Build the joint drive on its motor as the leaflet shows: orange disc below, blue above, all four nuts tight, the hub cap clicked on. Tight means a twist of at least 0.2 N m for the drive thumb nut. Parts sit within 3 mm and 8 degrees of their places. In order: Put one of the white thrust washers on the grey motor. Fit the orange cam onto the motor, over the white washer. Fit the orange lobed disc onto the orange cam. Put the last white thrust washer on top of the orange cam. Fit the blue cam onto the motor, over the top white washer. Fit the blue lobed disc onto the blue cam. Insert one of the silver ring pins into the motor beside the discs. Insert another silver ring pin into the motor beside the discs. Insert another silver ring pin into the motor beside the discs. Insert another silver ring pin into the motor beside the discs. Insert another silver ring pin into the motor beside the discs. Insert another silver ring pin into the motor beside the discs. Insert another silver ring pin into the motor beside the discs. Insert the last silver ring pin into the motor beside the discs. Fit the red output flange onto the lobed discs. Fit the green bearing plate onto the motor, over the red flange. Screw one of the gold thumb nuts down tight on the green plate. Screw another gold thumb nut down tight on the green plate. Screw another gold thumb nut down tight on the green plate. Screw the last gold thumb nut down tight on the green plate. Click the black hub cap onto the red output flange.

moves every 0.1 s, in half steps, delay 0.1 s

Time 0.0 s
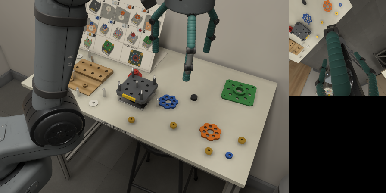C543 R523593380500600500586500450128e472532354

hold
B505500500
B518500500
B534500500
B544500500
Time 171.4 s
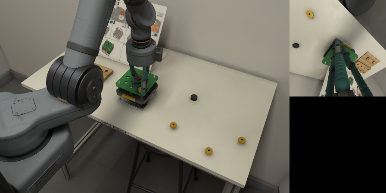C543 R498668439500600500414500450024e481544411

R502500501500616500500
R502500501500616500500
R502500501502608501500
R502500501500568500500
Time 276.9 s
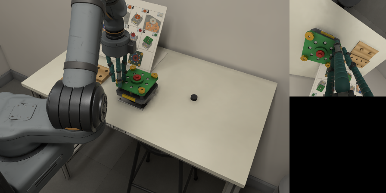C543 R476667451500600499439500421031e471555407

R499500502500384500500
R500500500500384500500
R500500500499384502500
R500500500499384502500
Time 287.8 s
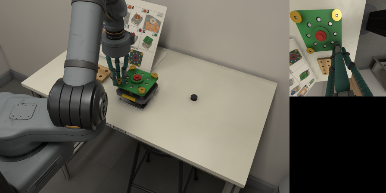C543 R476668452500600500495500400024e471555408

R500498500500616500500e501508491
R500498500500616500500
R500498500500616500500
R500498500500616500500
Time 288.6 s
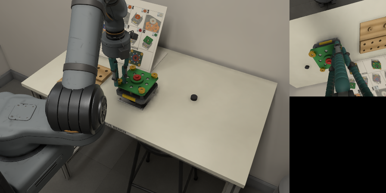C543 R476668452500600500402500518024e471556406

hold
hold
R500498500500500500510
R500498500500500500507
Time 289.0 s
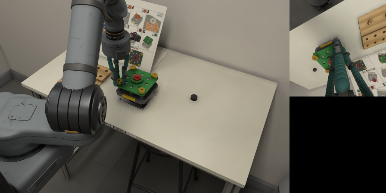C543 R476668452500600500402500520026e471556406

hold
hold
R500500500500492500500
R500500500500452500500
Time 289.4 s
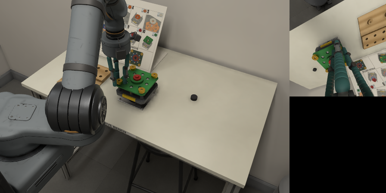C543 R476668452500600500402500518031e471556406

R500500500500408500500
R500502500500388500500e501498503
R500500500500384500500
R500500500500384500500
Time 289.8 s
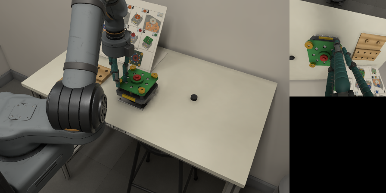C543 R476668452500600500423500436031e471555407

R500500500500384500500
R500500500500384500500
R500500500500384500500e499498497
R501500498500384500500
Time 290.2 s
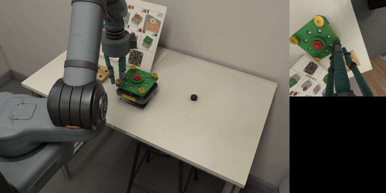C543 R476668452500600500489500401031e471555408

R501500498500384500500
R500500500500384500500
R500502500500384500500
R499500502500384500500
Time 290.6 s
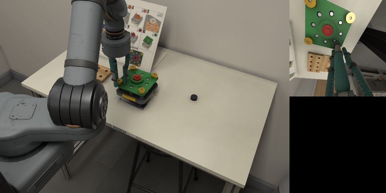C543 R476668452500600500569500428031e471554408

R500500500500384500500
R500500500500384500500e500502500
R502500501500386500500
R500500500500384500500
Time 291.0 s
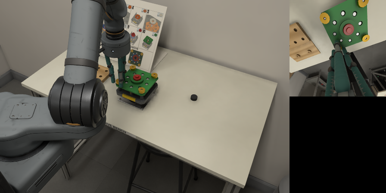C543 R476668452500600500600500506031e471554409

R500500500500384500500
R500500500500384500500
R500500500500384500500
R500500500500384500500
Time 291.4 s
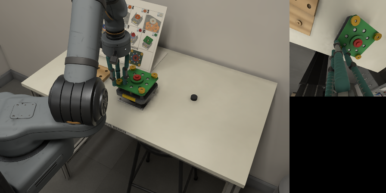C543 R476668452500600500550500587031e471553409

R500500500500384500500e501506498
R500502500500384500500
R501500498500392500487
R500500500500434500500
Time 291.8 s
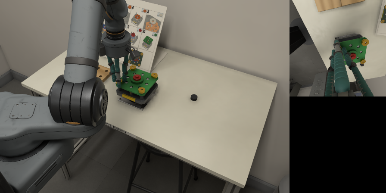C543 R476668451499600500479500598030e471553410

R499500502501476498500
hold
hold
hold
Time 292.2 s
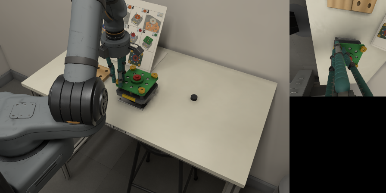C543 R476668452500600500468500595024e471553409

R500500500500508500500
R500500500500548500500
R500500500500592500500
R500500500500612500500
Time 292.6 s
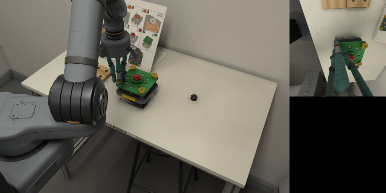C543 R476668452500600500514500599024e471553409

R500500500500616500500
R500500500500616500500
R500500500499616502500e503506499
R500500500500616500500
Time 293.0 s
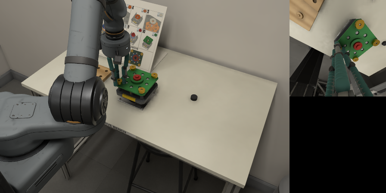C543 R476668452500600499585500553024e471553409

R500500500500616500500
R500500500500616500500
R500500500500616500500e501506491
R500500500500616500500
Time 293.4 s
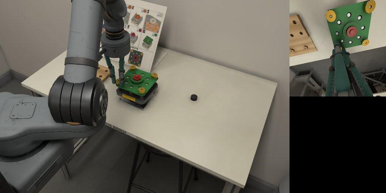C543 R476668452500600499595500469024e471554409

R500500500500616500500
R500500500500618500500
R500500500500616500500
R500500500500616500500
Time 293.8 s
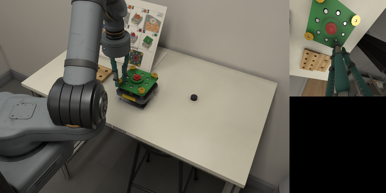C543 R476668452500600499547499412024e471554408

R500500500500616500500
R500500500500616500500e501508491
R500500500500616500500
R500500500500616500500
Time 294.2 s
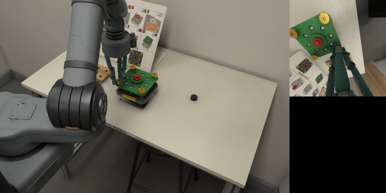C543 R476668452500600500453499412024e471556407

R500500500500616500500
R500498500500616500500
R500498500500616500500
R500498500500616500500
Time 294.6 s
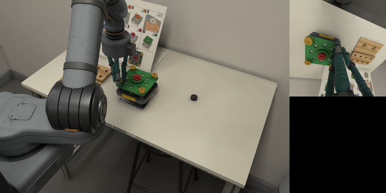C543 R476668452500600500405500469024e471556407

R500498500498608499500
R500498500498568499500
R500498500500524500500
R500498500500504500500
